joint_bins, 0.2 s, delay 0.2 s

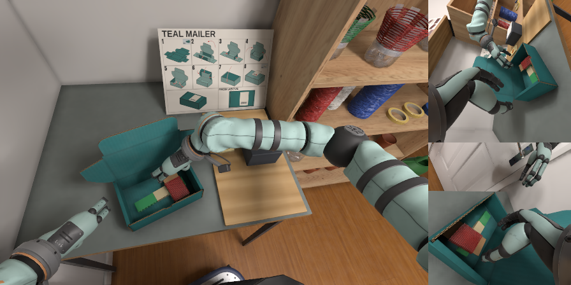R joints 65 34 -64 89 96 -60 -21, 487 16 109, 23 2 -97, -6 100 1, 65, tips 13 -1 105, 18 77 106, 3 76 105. L joints 9 26 5 131 82 -94 -17, 422 209 170, 48 -4 -87, -39 88 -26, 36, tips 12 -15 104, 18 -64 106, 3 -64 105. Torso joints 314. Base. Camera 230 78 654, 47 -32 -82, -43 -90 11

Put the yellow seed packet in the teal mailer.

119 148 135 136 139 128 118 246 128 128 128 128 128 128 128 128 128 128 128 128 128 128 128 128 115 128 128 128 128 128 128 128 128 128 128 128 128 128
